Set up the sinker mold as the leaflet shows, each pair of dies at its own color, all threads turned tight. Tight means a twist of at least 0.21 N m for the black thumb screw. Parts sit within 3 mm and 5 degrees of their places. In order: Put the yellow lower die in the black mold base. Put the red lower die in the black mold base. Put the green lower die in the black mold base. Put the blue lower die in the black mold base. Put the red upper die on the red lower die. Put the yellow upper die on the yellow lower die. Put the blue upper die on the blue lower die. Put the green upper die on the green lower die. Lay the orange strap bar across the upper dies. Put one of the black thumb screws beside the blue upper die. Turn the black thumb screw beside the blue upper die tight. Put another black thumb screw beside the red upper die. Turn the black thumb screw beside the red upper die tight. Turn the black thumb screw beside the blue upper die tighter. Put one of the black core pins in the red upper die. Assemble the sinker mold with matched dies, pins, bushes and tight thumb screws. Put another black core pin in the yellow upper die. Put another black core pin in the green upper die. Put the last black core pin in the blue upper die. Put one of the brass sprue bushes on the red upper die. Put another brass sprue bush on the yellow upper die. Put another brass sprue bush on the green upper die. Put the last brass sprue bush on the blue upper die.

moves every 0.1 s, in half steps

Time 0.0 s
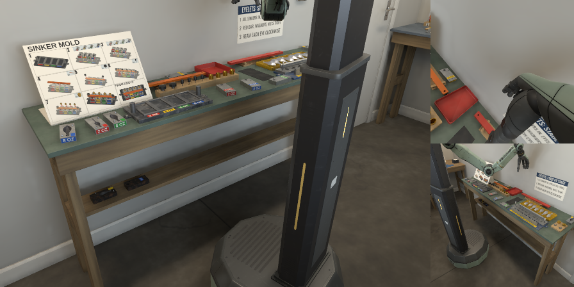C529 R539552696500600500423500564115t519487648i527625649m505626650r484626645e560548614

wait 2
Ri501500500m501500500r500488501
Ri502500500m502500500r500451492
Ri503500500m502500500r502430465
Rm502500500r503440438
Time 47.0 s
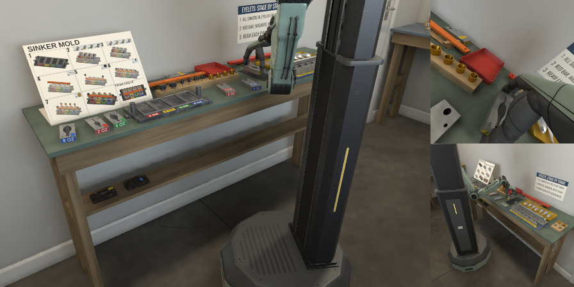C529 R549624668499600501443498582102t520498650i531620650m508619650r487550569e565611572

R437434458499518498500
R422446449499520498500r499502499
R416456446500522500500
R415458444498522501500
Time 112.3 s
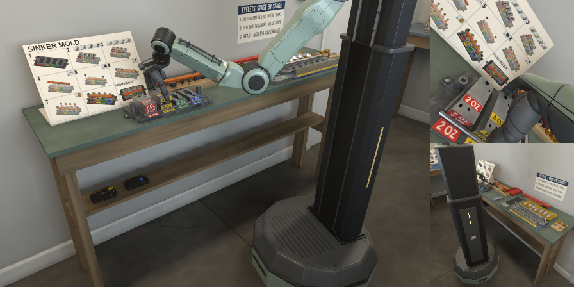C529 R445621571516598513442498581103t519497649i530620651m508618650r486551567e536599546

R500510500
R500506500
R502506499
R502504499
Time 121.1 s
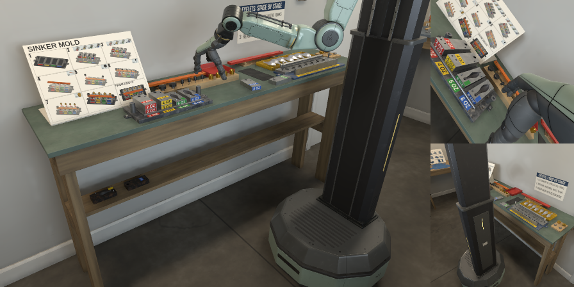C529 R496606588511598517423498564115t519487647i531624650m508625650r487548580e603565565

B457500500
B466500500
B477500500
B489500500
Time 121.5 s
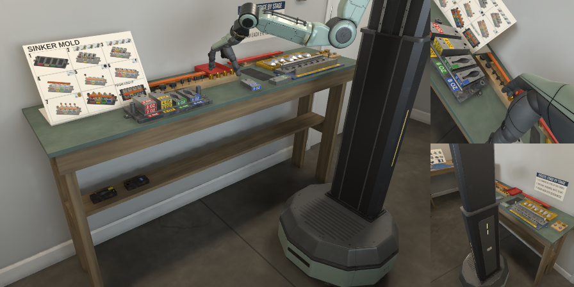C529 R511606599511598516423498564115t519487647i531624650m508625650r487548580e615565574

hold
hold
hold
hold
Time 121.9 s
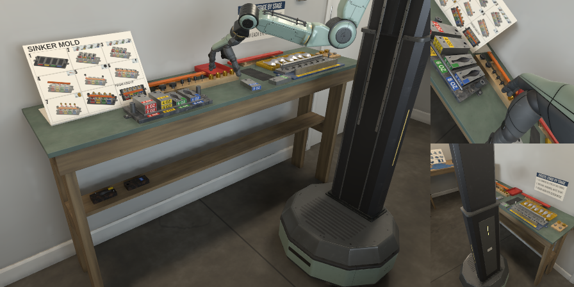C529 R511606599511598517423498564115t519487647i531624650m508625650r487548580e616565575

hold
hold
hold
hold
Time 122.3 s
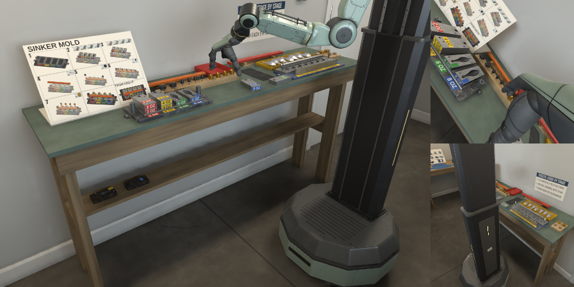C529 R511606599511598517423498564115t519487647i531624650m508625650r487548580e616565575

hold
hold
hold
hold
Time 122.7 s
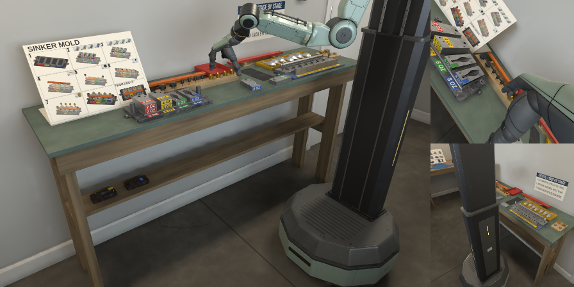C529 R511606599511598517423498564115t519487647i531624650m508625650r487548580e616565575

R502502504
R517508519499506503500
R534516537495514504500
R549526555494520507500
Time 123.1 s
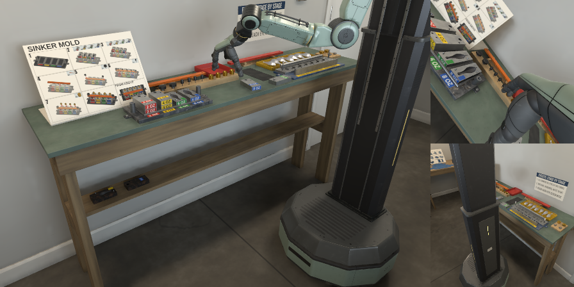C529 R514608602511598515425498566115t519487647i531624650m508625650r487548580e619566575

R559532568493522510500
R565532572493524510500
R565532572493524510500
R562534571493524508500
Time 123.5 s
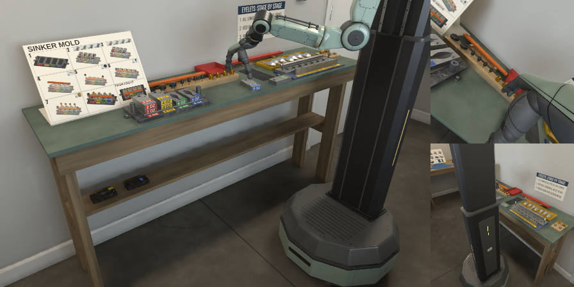C529 R529615619505600507440497580115t519487647i531624650m508625650r487548580e632568577

R562534569494524507500
R552528558496520506500
R542522545496516506500
R527514532498512505500
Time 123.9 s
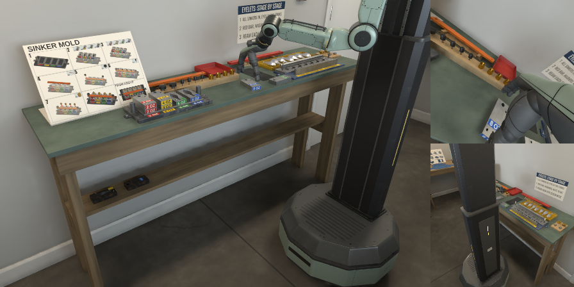C529 R539621631501600502452499588115t519487647i531624650m508625650r487548580e639568577

R517508519501508502500
R508504507
R502502504
R501500502500500500500
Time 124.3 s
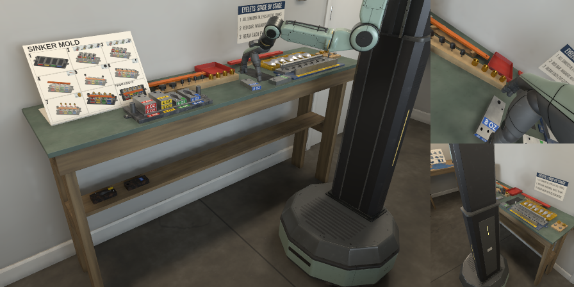C529 R542623634499600502456498590115t519487647i531624650m508625650r487548580e640569576

hold
hold
hold
hold
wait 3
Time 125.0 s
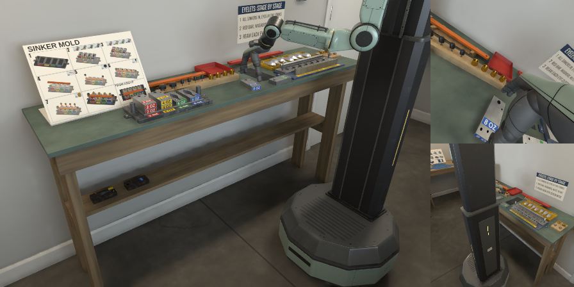C529 R543623634499600501456498590115t519487647i531624650m508625650r487548580e640569576

R500518500
R499538498500498500500
R501542497
R502536499
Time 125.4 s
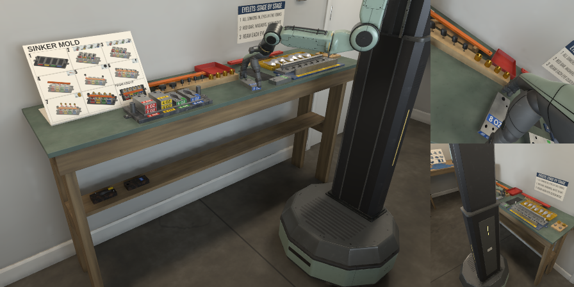C529 R543630634499600501456499590115t519487647i531624650m508625650r487548580e640569576

R500526500
R500516500
hold
hold
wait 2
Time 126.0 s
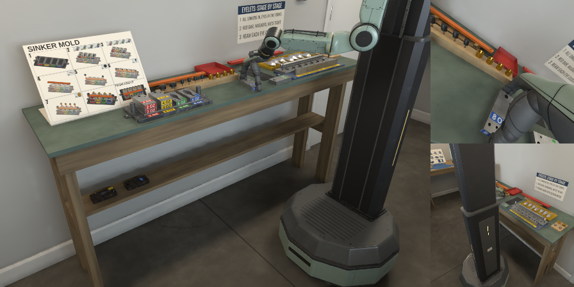C529 R543634634499600501456498590115t519487647i531624650m508625650r487548580e640569576

R500500500
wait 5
Rt500509501i500497500m500496500
Rt500512501i500493500m500493500
Rt500514501i500498500m500490500
Rt500501501i500503499m500489500
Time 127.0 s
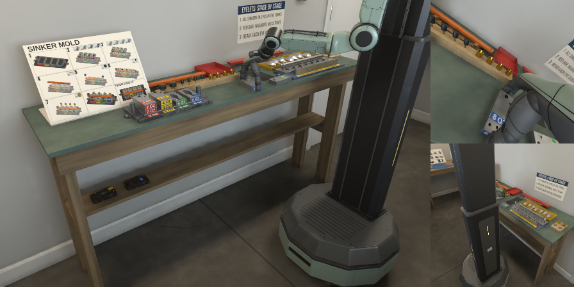C529 R543634634499600501456499590105t519496648i531621650m508620650r487548580e640569576

Rt500504501i500500501m500499500
Rt500518502i500491502m500493501r500500498
Rt501535501i499483503m500488501r500500496
Rt502543499i499480503m500480500
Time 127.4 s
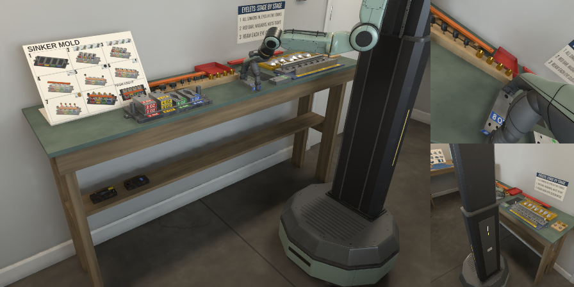C529 R543634634499600501456499590103t519497649i531620650m508619650r487548578e640569576

Rr500500496
Rr500500497
Rr500500497
Rt501540498m500479499r500501497
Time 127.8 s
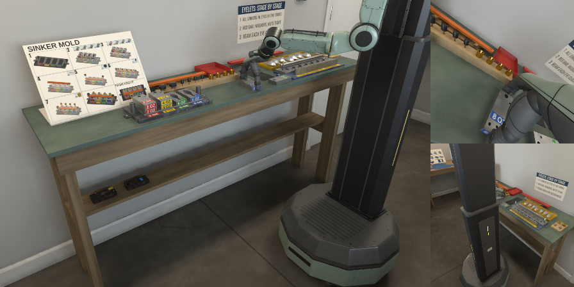C529 R543634634499600501456499590102t520498649i531620650m508619650r487548573e640569576

hold
R500488500r500501497
R499466498
R484450490r500501497
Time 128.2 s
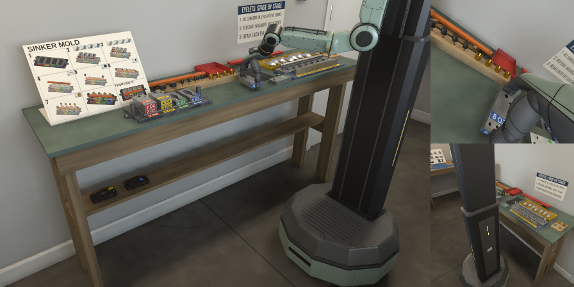C529 R542629634499600501456498590102t519498649i531620650m508619650r487550570e640569576

R461448476500498500500
R438456464500496500500
R424474453500494500500r500502499
R418486449500494500500
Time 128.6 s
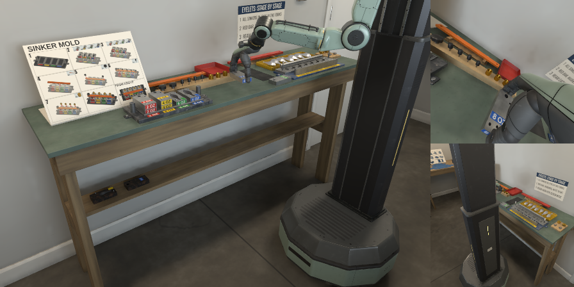C529 R528621625499600502453498588102t519498649i531620650m508619650r487551568e632568578

R416490450500494500500
R418490449498494501500
R418488449498494501500
R418488449500494500500
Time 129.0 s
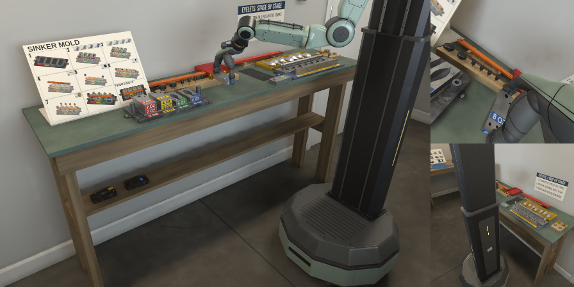C529 R509619614500600502449498586102t519498649i531620650m508619650r487552567e616565579

R418490449500494500500
R418490449498494501500
R418488449499494503500
R418488449499494503500
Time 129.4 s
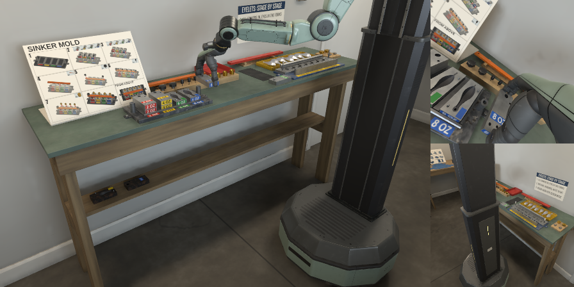C529 R490618602499600502445498584102t519498649i531620650m508619650r487552567e599558576

R420488448500494500500
R427488454500494500500
R439490462499494503500
R457494473
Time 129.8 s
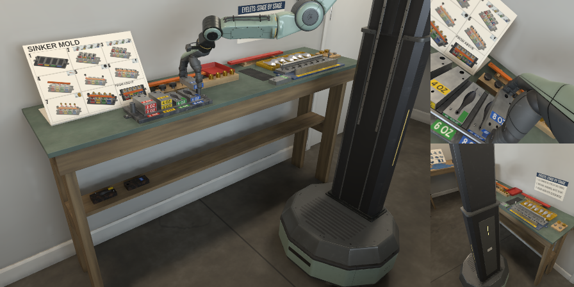C529 R475616592499600501442499581102t519498649i531620650m508619650r487552567e583549573

R476498485
R489500494
R495502498
hold
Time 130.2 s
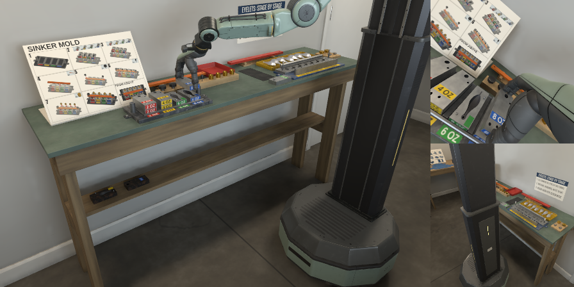C529 R472617591499600501442498581102t519498649i531620650m508619650r487552567e579545572

R502500499
hold
hold
hold
hold
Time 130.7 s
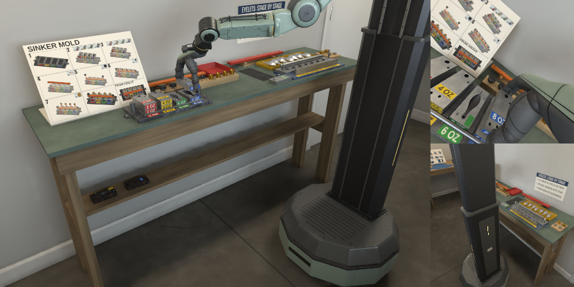C529 R472617591499600501442498581102t519498649i531620650m508619650r487552567e579545572

R501510502
R503520501
R504522498499500498500
R502520499
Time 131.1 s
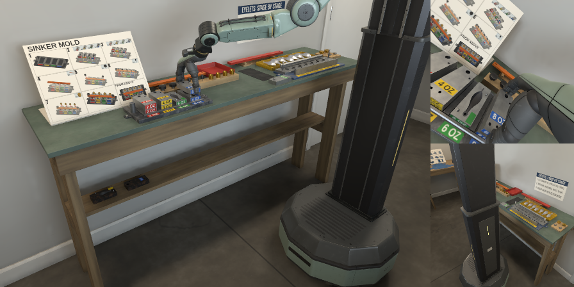C529 R473621591500600501442499581102t519498649i531620650m508619650r487552567e578545572

R500514500
R500510500
R500506500
R502506499t502539499
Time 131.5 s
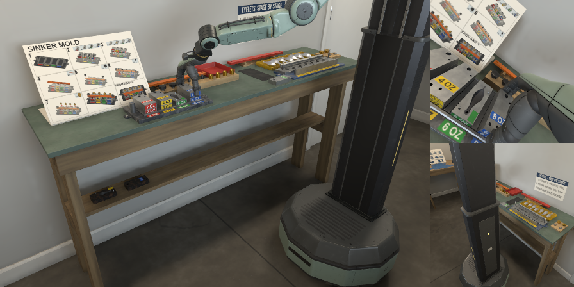C529 R473624591500600501442499581102t519498649i531620650m508619650r487552567e577544572

R502504499
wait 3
Rt501529500i499486502m499484500
R500498500t500510501i500495501m500495500
Rt500499500i500501500m500501500
hold
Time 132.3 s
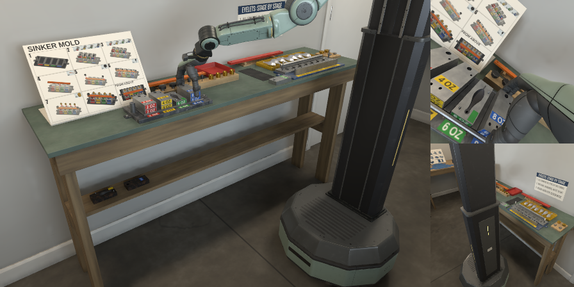C529 R473625591500600501442499581105t519497648i531621650m508620650r487552567e577544572

Rm500501500
R502494499t500500501i500500501
R503476501t500498500i500501500m500503500
R505460502t500493499i500502499m500505500r500498503
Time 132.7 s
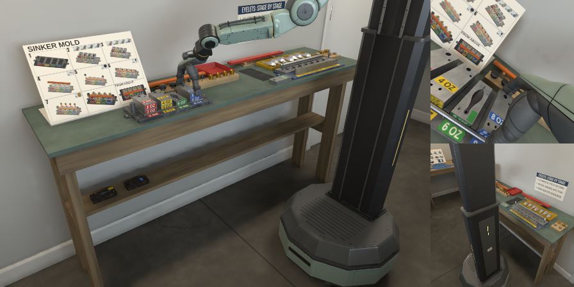C529 R473623591500600501442499581108t519495649i531623650m508622650r487552567e578545572

R523468512500490500500t500492498r500497507
R544486524500482500500t500494499m500502500r500497508
R553494531500478500500r500498508
R564496535500472500500
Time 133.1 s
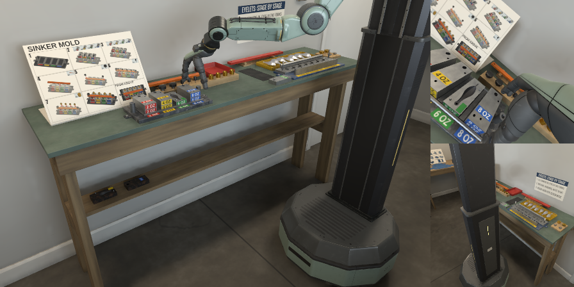C529 R481617595499600501433499574115t519487647i531620651m508626650r487548576e591554575

R576502543500466500500r500500504
R585506547500464500500
R590508549500462500500
R590506549500460500500
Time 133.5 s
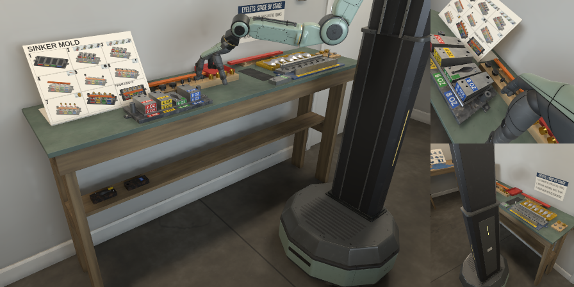C529 R499618605499600501415498553115t519487648i531620651m508626650r487548580e613564580

R588506548499462498500
R586506549499462498500
R585508547500462500500
R584506546500464500500
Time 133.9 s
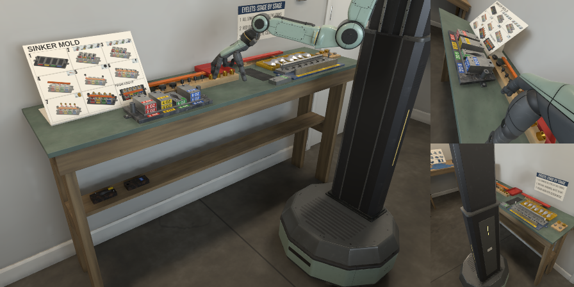C529 R519619616498600500403498525115t519487648i531620651m508626650r487548580e630567581

R584506546499464498500
R585506547501462497500
R586506549501462497500
R588506548499462498500
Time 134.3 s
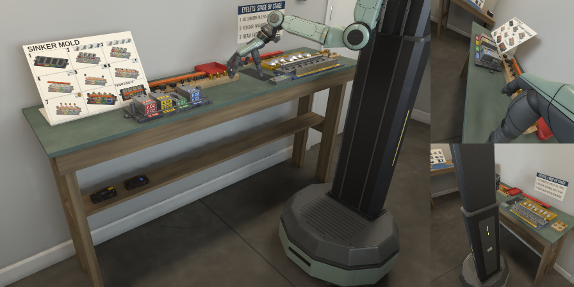C529 R538620626498600500400498497115t519487648i531620651m508626650r487548580e637568580

R588506548499460498500
R588506550501460497500
R589506552501460497500
R588508550500462496500
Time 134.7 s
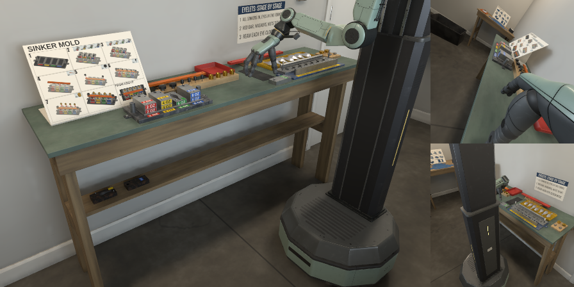C529 R557621637497600500406497467115t519487648i531620651m508626650r487548580e638568584

R588508550500462496500
R580506545498464496500
R567504538498470496500
R547504527500478496500
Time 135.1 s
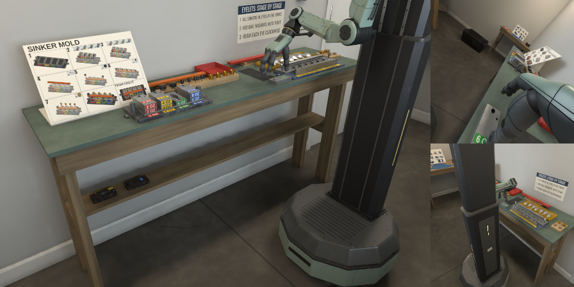C529 R575622647496600499418496443115t519487648i531620651m508626650r487548580e636567592

R530504517500486496500
R517504508500492496500
R506502504
R501502502
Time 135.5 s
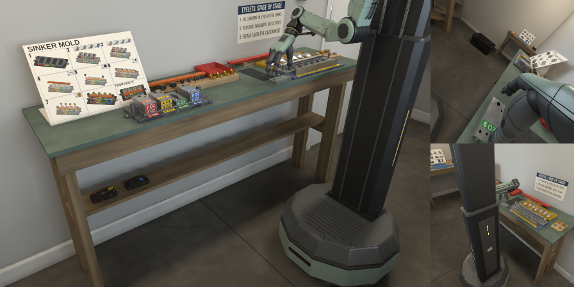C529 R579623649498600499422498437115t519487648i531620651m508626650r487548580e636566594

hold
hold
hold
R499518498
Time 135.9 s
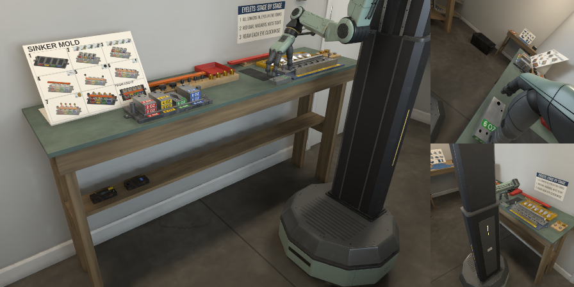C529 R579623649498600499422498437115t519487648i531620651m508626650r487548580e635566595

R498536501500502500500
R500534500
R500522500
R499516498
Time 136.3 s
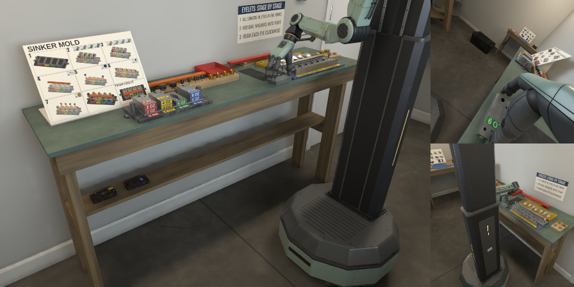C529 R579630649499600499421498438115t519487648i531620651m508626650r487548580e635566595

R498514496
R496508495
R490504493
R490502493
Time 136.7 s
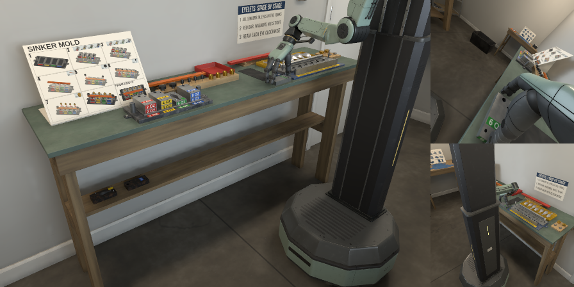C529 R578632648499600499421498438115t519485647i531620651m508626650r487548580e635566594

R493504494
R499506498
R503508501t501502501
R503506503500500500500t501503501
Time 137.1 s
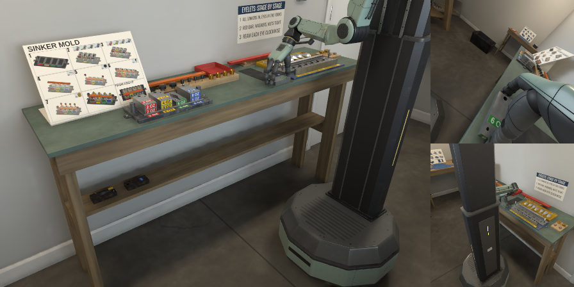C529 R578633648499600499421498438115t519486647i531620651m508626650r487548580e635566594

R503504503
hold
Ri500506498
Ri500507498
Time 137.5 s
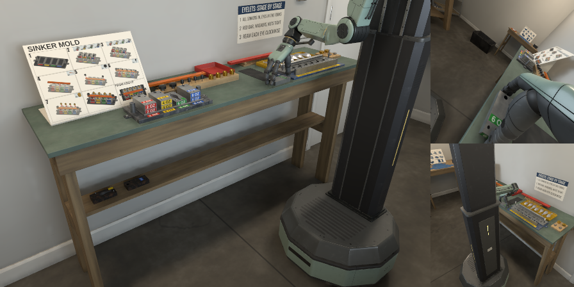C529 R578633648499600499421499438115t520488648i530621650m508626650r487548580e635566594

Ri500506498
Rt499504501i501500500m500498500
Rt499503501i500494500m500495500
Ri500491500m500491500
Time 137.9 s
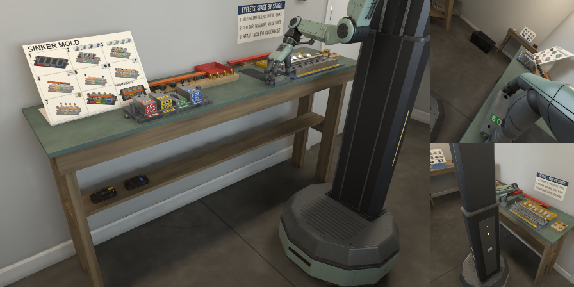C529 R578633648499600499421499438112t519489648i531619651m508622650r487548580e635566594

Ri500490499m500490500
Rt500501500i500497500m500489500
Rt500506502i500497501m500498501
Rt501522504i499492501m500494500r500500497
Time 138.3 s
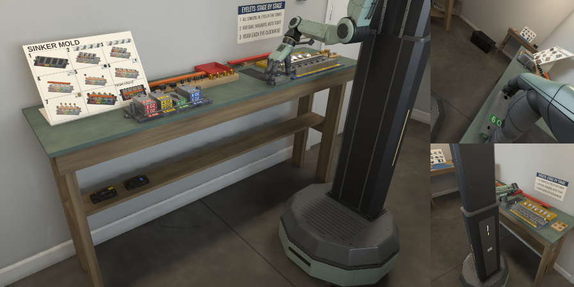C529 R578633648499600499421499438107t519489648i531615650m508615650r487548580e635566594

Rt501536505i499484502m500488500r500500496
Rt501540503i499481501m500483499
Rt501539503i499479501m500481499r500500497
Ri499478501r500500497
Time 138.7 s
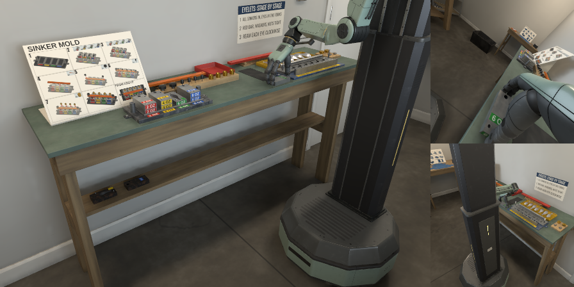C529 R578633648499600499421499438103t520493649i531615650m508616650r487549575e635566594

Rm499480499r500500497
Rr500500497
R500496500r500501497
R498480501500504500500
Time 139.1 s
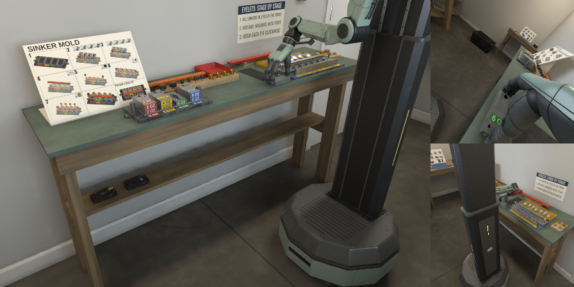C529 R578633648499600499421499438103t520493649i531615650m508616650r487549571e635566594

R496460502500510500500r500501497
R493448503500520500500
R488444503500530500500
R488446503500534500500r500502498
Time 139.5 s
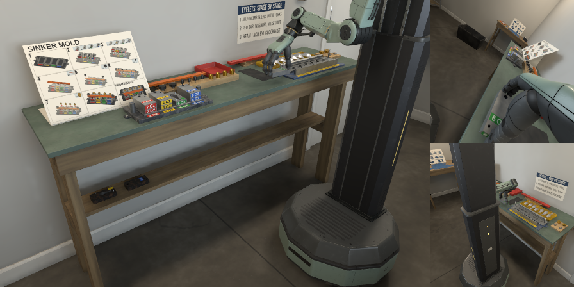C529 R576621649499600500411499454103t520493649i531615650m508616650r487550569e637567591

R486448504500534500500
R486448504498534501500
R487450506498532501500
R491458504500528500500
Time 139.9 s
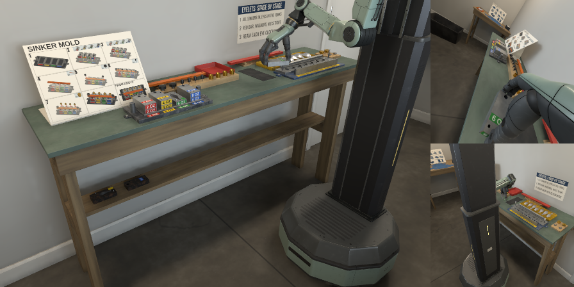C529 R573610650499600499403499478103t520493649i531615650m508616650r487552567e639568587

R492468501502522499500
R495478502501514502500
R496484502501508502500
R498492501500504500500
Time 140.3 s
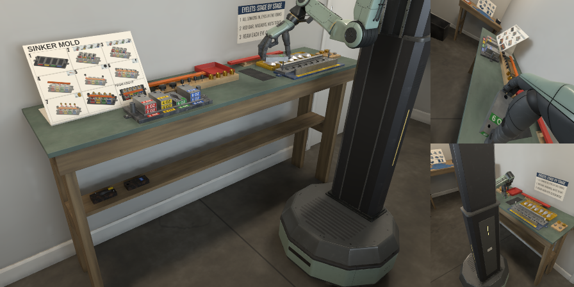C529 R572606650498600500401498487103t520493649i531615650m508616650r487552567e639568584

hold
Rt500537503i499478501m500480499
hold
hold
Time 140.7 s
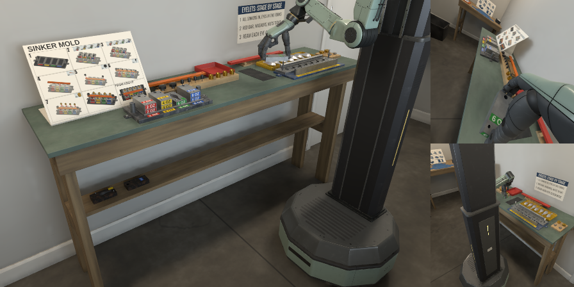C529 R572606651499600500401499488103t519493649i531615650m508616650r487552567e639568584

B503500500
B507500500
B512500500
B517500500
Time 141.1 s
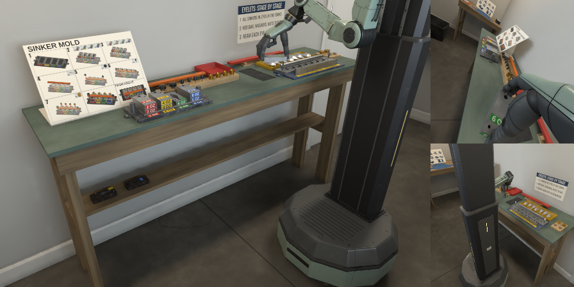C529 R570606649498600500401498488103t519493649i531615650m508616650r487552567e637568583

B522500500
R499498498 B527500500
B531500500
B535500500
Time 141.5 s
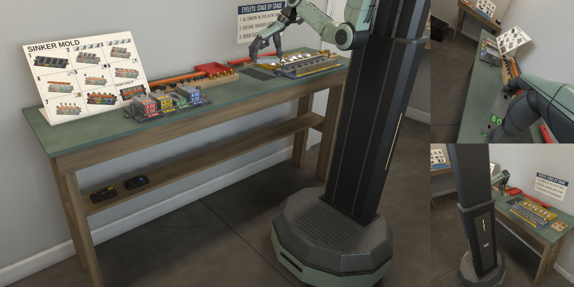C529 R560606642498600500401498488103t519493649i531615650m508616650r487552567e628568576

B540500500
B544500500
Rt502538503 B547500500
B550500500
